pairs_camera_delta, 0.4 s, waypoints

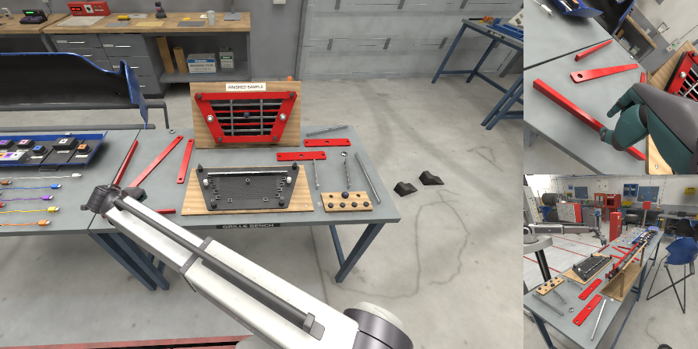R -497 129 915, 0 68 74, -8 -74 67, 7, tips 15 29 122, 15 66 123, 6 36 87, -8 31 79, -18 32 71. Base. Head -3 47. Camera 803, 0 -68 -73

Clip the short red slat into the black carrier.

position x=-3 y=+8 z=+6 rotation rx=+0.0 ry=-0.8 rz=-0.2 thumb thumb_x=+0 thumb_y=+1 thumb_z=+0 index index_x=+0 index_y=+0 index_z=+0 middle middle_x=+0 middle_y=+0 middle_z=+0 ring ring_x=+0 ring_y=+0 ring_z=+0 little little_x=+0 little_y=+0 little_z=+1 | base forward=+0 left=+0 turn_left=+0.0
